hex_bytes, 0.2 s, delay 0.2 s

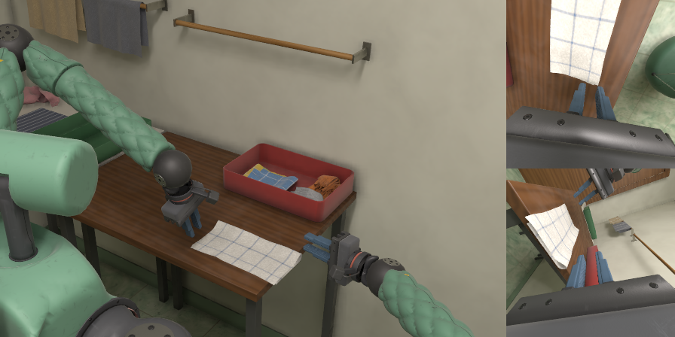R 148 818 1123, -74 4 67, 1 -100 7, 20. L -137 837 1206, 17 95 25, -53 31 -79, 20. Camera 903, 1 48 88, 100 -2 0

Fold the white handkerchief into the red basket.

86779D79D82D88D7C6D1E800800800800800800D1D
